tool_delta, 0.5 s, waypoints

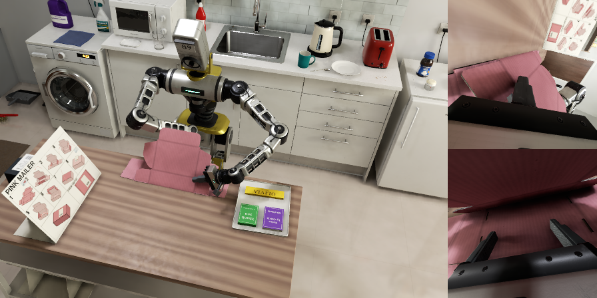R -170 1356 1403, -18 49 -85, -98 0 21, 110. L -93 1314 1297, -88 41 26, -39 -91 13, 0. Base. Camera 1373, 2 65 76, 100 -3 0

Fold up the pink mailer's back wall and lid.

R488502506500495500500 L487488506512503497501 B500500500
